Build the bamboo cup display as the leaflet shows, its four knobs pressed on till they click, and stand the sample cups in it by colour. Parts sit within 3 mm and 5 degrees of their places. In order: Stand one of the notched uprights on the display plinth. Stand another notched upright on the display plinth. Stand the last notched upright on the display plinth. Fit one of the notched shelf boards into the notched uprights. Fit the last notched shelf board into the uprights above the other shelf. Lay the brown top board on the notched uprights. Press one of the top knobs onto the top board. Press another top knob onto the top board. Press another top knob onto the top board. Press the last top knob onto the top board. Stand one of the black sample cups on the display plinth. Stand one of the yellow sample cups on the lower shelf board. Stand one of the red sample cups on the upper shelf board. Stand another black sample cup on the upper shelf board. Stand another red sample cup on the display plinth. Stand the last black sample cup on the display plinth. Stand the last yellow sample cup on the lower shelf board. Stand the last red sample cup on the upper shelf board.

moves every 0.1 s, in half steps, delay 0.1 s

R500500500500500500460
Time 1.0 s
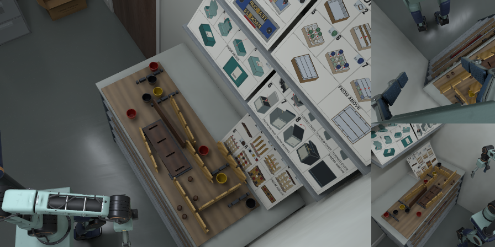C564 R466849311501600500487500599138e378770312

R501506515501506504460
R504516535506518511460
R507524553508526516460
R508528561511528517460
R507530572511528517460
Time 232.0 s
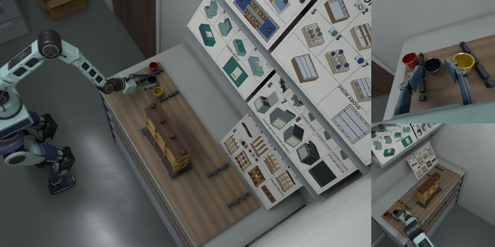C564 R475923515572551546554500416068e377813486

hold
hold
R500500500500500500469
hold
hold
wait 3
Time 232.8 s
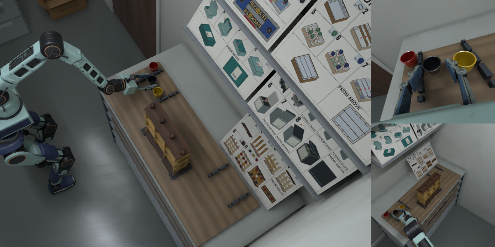C564 R475924515572551546554500416063e378814486

hold
hold
hold
hold
hold
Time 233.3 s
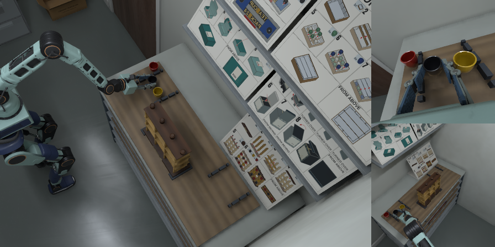C564 R475924515572551546554500416050e378814486

hold
R500474500
R499450498
R495438493
R487442483
R473456455
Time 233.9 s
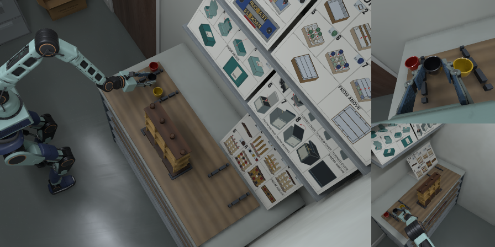C564 R474914514573551546554500416050e372804483

R460470425
R456482410
R460488404
R463494401e497484458
R467498399
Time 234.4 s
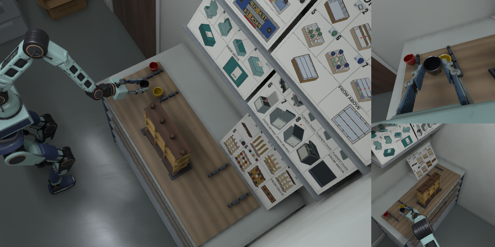C564 R465907495573551546553500416050e368797474

R472500400
R475502396
R480506394
R483508396
R489510395
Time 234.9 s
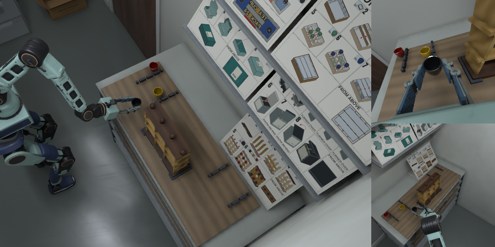C564 R457907463572551546554500416050e371796458

R494512398
R502516395
R511518398
R527522407e533548456
R544524416e535554462
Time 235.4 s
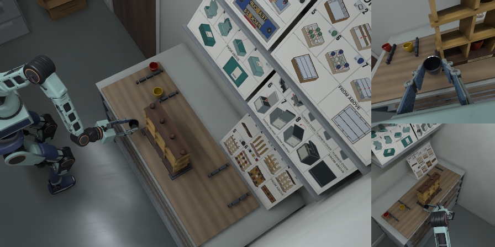C564 R457911435572551547554500416050e378806444

R555522446
R554518474
R534510494
R513502500
hold
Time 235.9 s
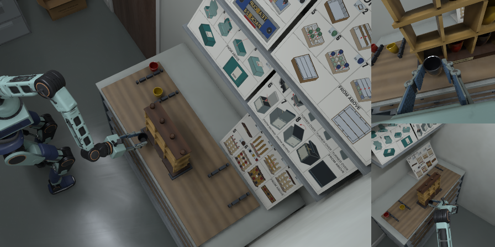C564 R468916425572551547554500416050e383814439

hold
hold
hold
R514502510
R530504519
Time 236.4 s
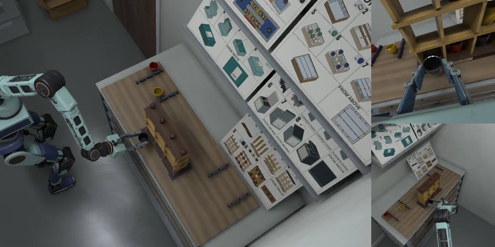C564 R470916425573551546554500416050e383815440

R536506523
R534504522
R530504519
R527504516499500498500
R516508509
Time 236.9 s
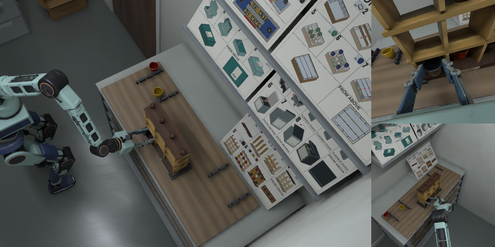C564 R479918431573551546554500416050e386818442

R506508504500500500510
R501504502500500500505
hold
hold
R499500498
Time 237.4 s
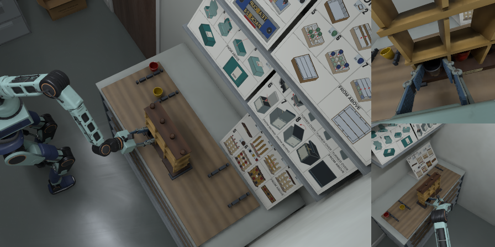C564 R479919432573551546554500416055e386819442

R488500492
R477500483
R473500480e497496497
R474502482
R485516493
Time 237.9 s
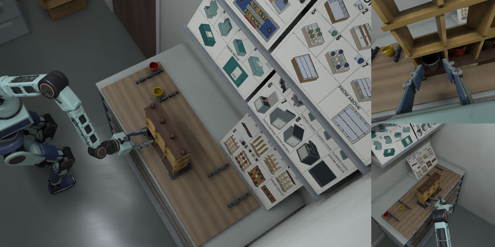C564 R474919428573551546554500416055e385818441

R495528498
R501522502
hold
R500500500
R500500500500500500475
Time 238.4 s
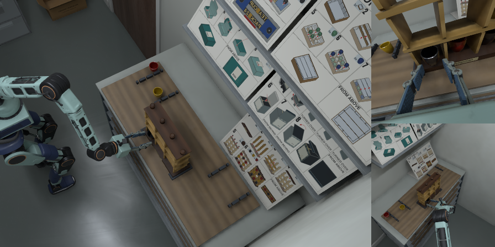C564 R473923428573551546554500416055e386820440

hold
hold
hold
hold
hold
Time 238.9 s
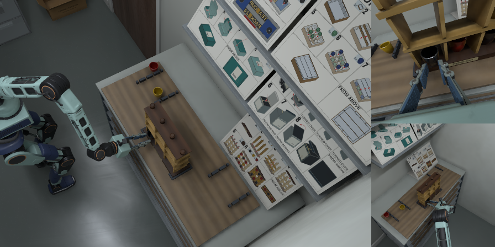C564 R473923428573551546554500416030e386820440

R501500502
R509500507
R517500513
R522502513
R522502513
R522500513
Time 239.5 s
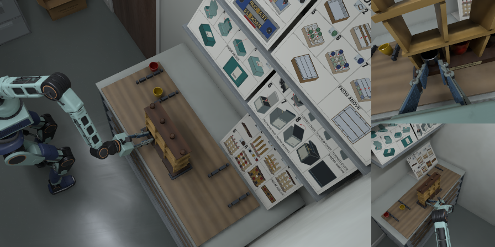C564 R478923431572551547554500416030e387821441

R520498514
R511500507
R505500502
hold
R500500500
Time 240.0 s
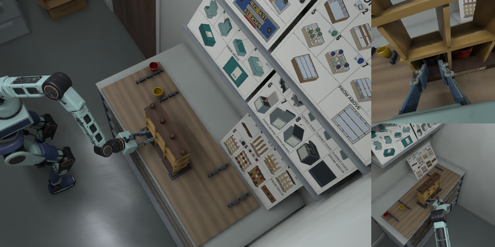C564 R481923432573551546554500416030e388822442

hold
hold
R478498487
R456496474500502500538
R443486468500506500500e485472495
R439480473501510502500
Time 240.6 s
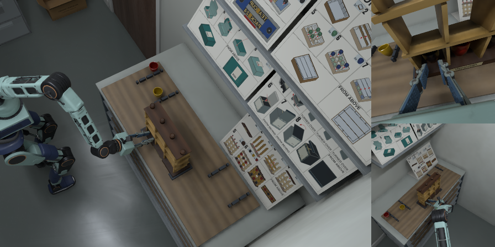C564 R474922428573551545553500415035e386818441

R441476496500518506500
R447476518499528509500
R456476544499532509500
R467478561500534511500
R482478577500534511500
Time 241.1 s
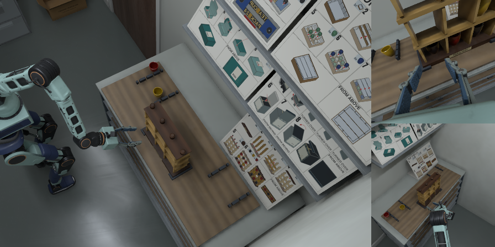C564 R460916432579555527531502405068e375800453

R493478590500534511500
R502480597500532511500
R507484595499530509500
R511490588499526509500e459496603
R515492575500522506500e465516618
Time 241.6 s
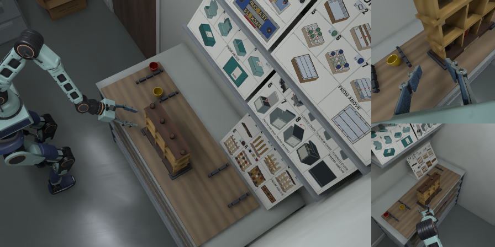C564 R459910457578563503501503400068e361792478

R518494572500520506500e462532629
R526494582500522506500e460544628
R533494590498526507500e462548610
R539498594498528507500
R544502595498528507500
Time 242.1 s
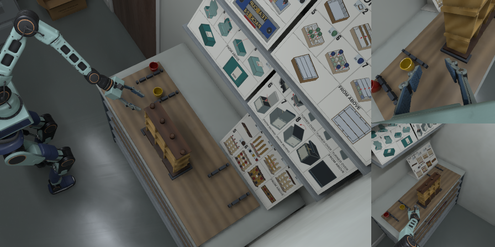C564 R466909479572568486479502402068e353802507

R548508589498528507500e519548534
R549514580498528507500e542548510
R547514564500524504500e551546494
R540514545501516502500e546538487
R522506524
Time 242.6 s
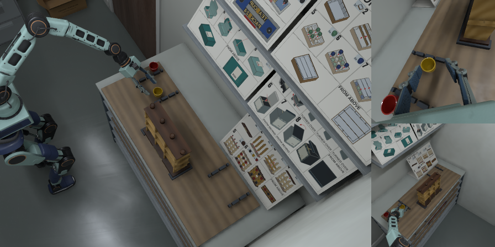C564 R478912501562572468455499411068e363815510

R507500506500500500500
R500498500
hold
R502506499
R503522497
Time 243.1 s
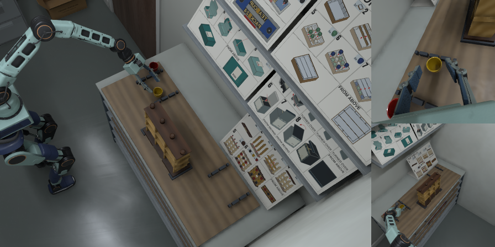C564 R480912503561572467454499411068e364816509

R506542493e521518492
R510554492e531524486
R512552493e529528487
R511542494500498500500e523524492
R507528495
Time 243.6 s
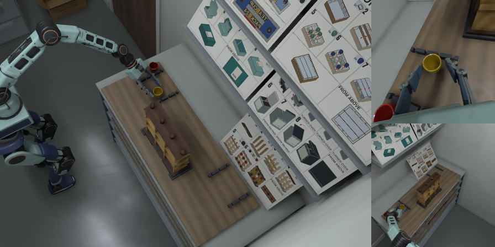C564 R483924501561572467454499411068e371823507

R502512499
R500504500
hold
R500500500501500502469
hold
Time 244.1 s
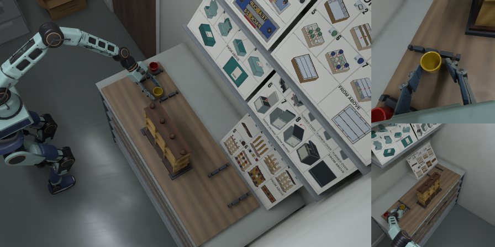C564 R483927501561572468454499411068e371824507

hold
hold
hold
hold
hold
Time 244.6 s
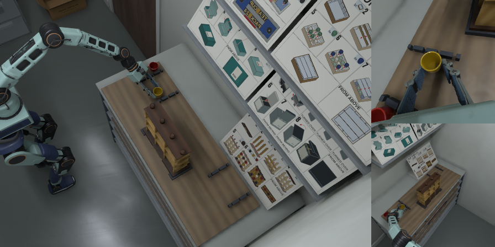C564 R483926501561572468454499411047e371823507

hold
R500474500
R497450497
R480448480500496500500
R459460460500490500500
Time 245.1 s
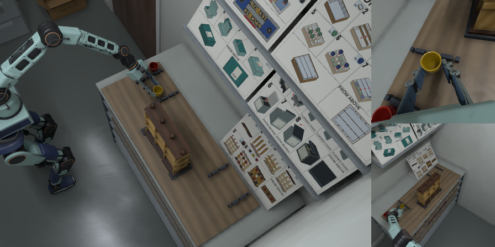C564 R483919500561572468455499411047e369816504

R442468442500486500500
R434472431500482500500
R433476422500480500500
R436478419499480503500
R443480414499478503500
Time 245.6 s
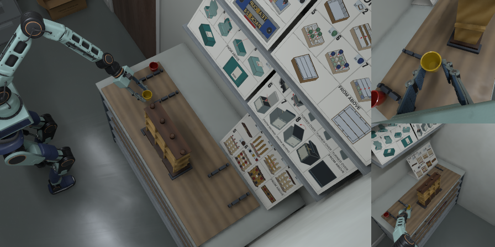C564 R466911482566572480471500404047e354801505

R448480411500478500500e474488505
R455478408500476500500e493486488
R464476407498474501500
R472478402498470501500
R480478401500468500500
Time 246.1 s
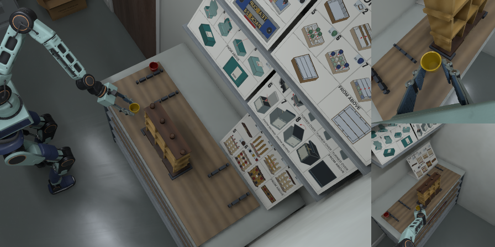C564 R453905457569572496495499400047e353797499

R492480403500466500500
R504482407500464500500
R518486417500464500500e569522421
R531488427500464500500e569534426
R542492446500464500500e565542427
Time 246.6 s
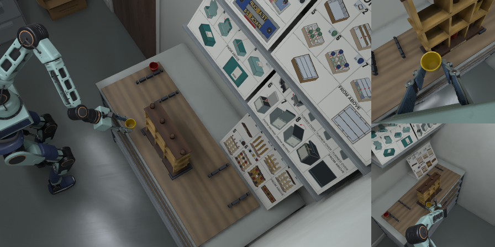C564 R454900432566573519528499404047e370800477

R550496462500466500500
R556502479500470500500
R553504493499478498500
R532500499499488498500
R511498502
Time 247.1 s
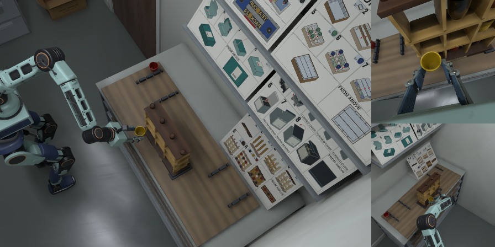C564 R468900425557573537554500416047e382810464

hold
hold
R516502509
R530502517501500497500
R535504521
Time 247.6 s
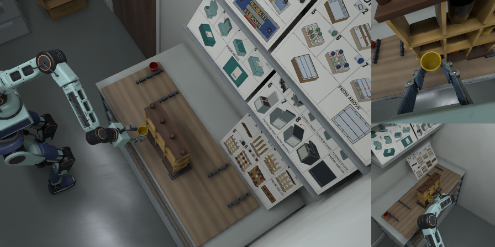C564 R470900426558573537554500416047e382811464

R535504521499502498500e510518511
R533504520499502498500
R530506517
R519506510
R505508502500500500510
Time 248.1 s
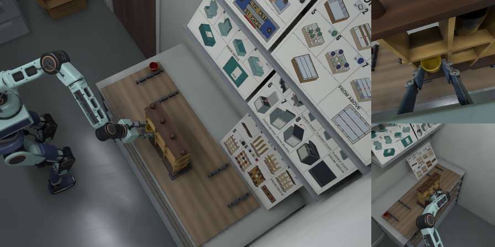C564 R480902432559572537554499416047e385815466

R500506500500500500505
hold
R500500500
R497500499
R488500492
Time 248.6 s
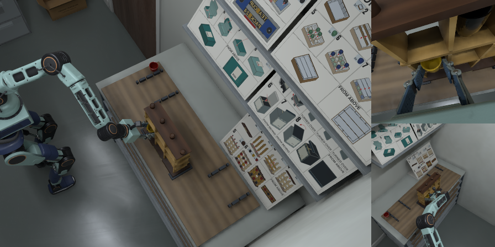C564 R480903432559572537554499416052e385816466

R477500485
R472498483
R475498484
R486500490
R495504498500500500500
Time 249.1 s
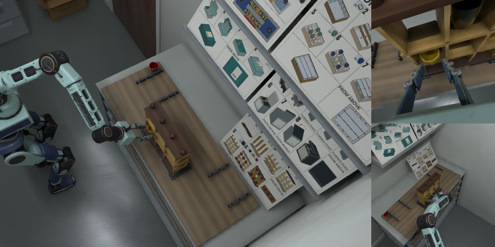C564 R474902428559572536553499415052e383813464

hold
hold
R500500500500500500478
hold
hold
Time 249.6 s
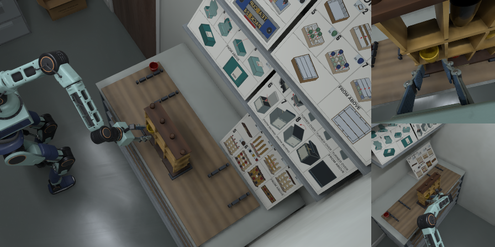C564 R474903428559572536553499415044e383813464

hold
R503500501
R509500507e505508507
R517500513
R523500515
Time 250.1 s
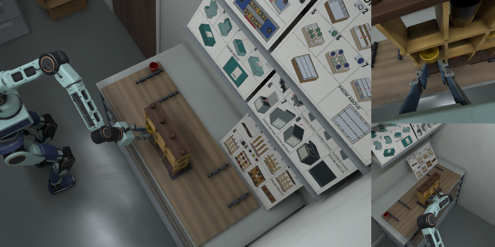C564 R475903429559572537554499416030e384814465

R522500513
R522500513
R522500513
R514500508
hold
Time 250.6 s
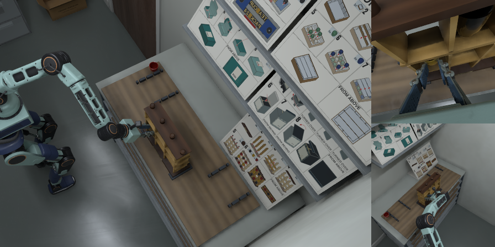C564 R481903432559572537554499416030e385816466

hold
R501500502
hold
R501500502
R497500499
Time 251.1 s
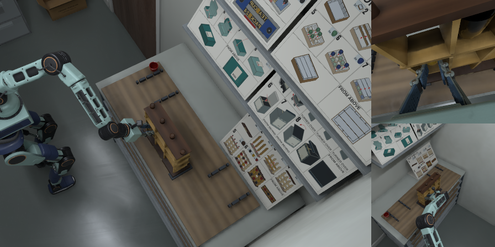C564 R481903433559572536553499415030e385816466

R480498486
R459494475500500500538e490484497
R441488473499504498500e481472505
R436484487501510497500e468456518
R438484523502522493500e451444546
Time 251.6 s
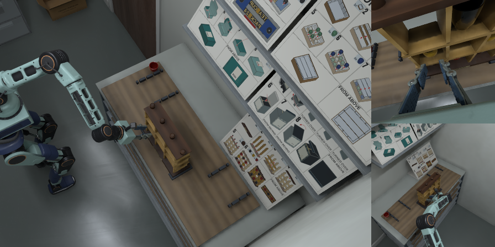C564 R471901428561571535551498414049e381809467

R447492558501530491500e435440573
R460498587500530494500e427448586
R475500601500530494500e426460587
R488502605500526494500e431474583
R494504605500524496500e435488579
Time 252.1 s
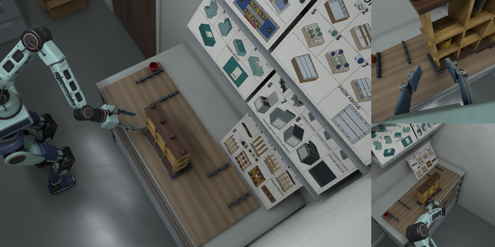C564 R460899448574566517526496404068e362797489

R498504605500522496500e437500579
R502506604500520496500e442512579
R506506604500520496500
R510506607500520494500
R509508605500520494500e442554592
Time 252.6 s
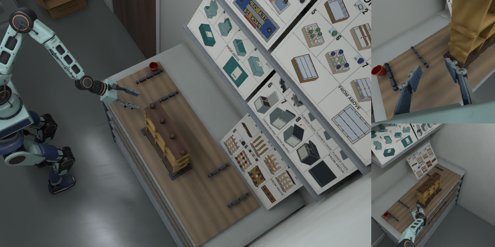C564 R461900477579562502506496400068e346801511

R512510607500520496500e441568594
R513510604500518494500e448570579
R515510603500518494500e460560559
R517512603500520494500
R519514604500520494500
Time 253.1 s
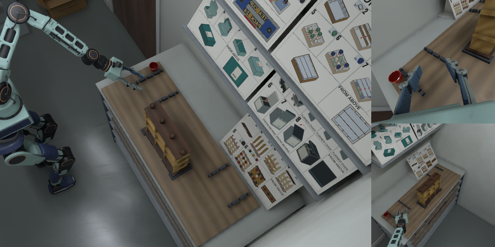C564 R464903506581558486486496401068e334817529

R519516604502520493500e519524506
R520516601502522493500
R521516599501524491500e549542501
R519526597499526492500e557566505
R517526581499524492500e556574503
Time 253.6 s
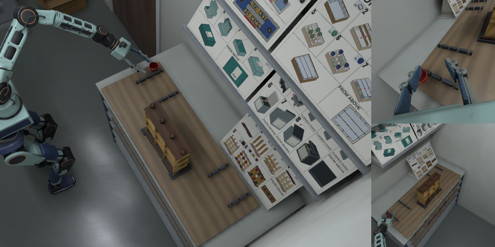C564 R469908534579552468464498407068e345828530

R514524561502518493500e549572501
R510514533503510497500
hold
hold
hold
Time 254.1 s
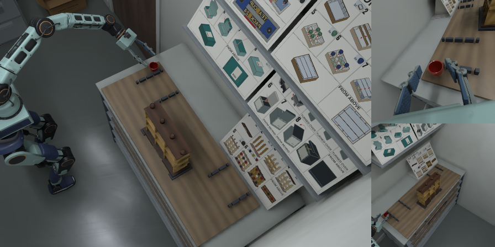C564 R472913545576550459453499412068e352838530

hold
hold
R499512498
R501526497500498500500
R503532497
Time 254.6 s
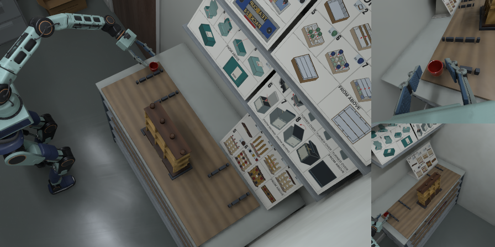C564 R472915545577550460454500411068e352839530

R507526495
R509526495
R509526495
R509524495
R509524495
